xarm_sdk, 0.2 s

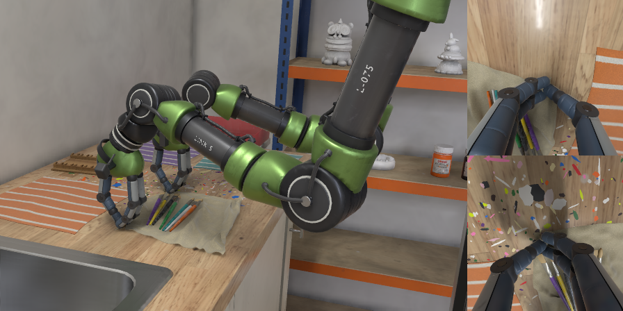R 559 -128 928, -2 1 -100, -100 3 2, 0, tips 0 -7 146, 12 4 148, -12 1 147. L 562 95 932, -2 0 -100, 100 -2 -2, 0, tips 0 6 146, 12 -2 148, -12 -4 148. Base. Camera 86 950 1330, 28 -92 -27, -95 -30 5
right.set_servo_cartesian([558.8, -127.7, 928.4, 178.9, 0.3, -91.9])
right.set_gripper_position(0)
right.move_thumb(0.0, -7.1, 146.1)
right.move_index(11.5, 3.7, 147.9)
right.move_middle(-11.5, 1.3, 147.1)
left.set_servo_cartesian([561.9, 95.0, 931.7, -178.8, -0.1, 89.0])
left.set_gripper_position(0)
left.move_thumb(0.0, 6.0, 146.0)
left.move_index(11.5, -2.0, 147.5)
left.move_middle(-11.5, -4.4, 147.6)
base.move(0.0, 0.0, 0.0)

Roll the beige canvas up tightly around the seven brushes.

right.set_servo_cartesian([558.7, -128.2, 925.5, 178.8, 0.3, -91.9])
right.move_thumb(0.0, 3.4, 141.6)
right.move_index(11.5, -6.3, 144.1)
right.move_middle(-11.5, -6.1, 143.8)
left.set_servo_cartesian([562.3, 94.9, 931.5, -178.7, -0.1, 89.0])
left.move_thumb(0.0, -11.7, 136.9)
left.move_index(11.5, 13.0, 139.6)
left.move_middle(-11.5, 11.3, 140.4)
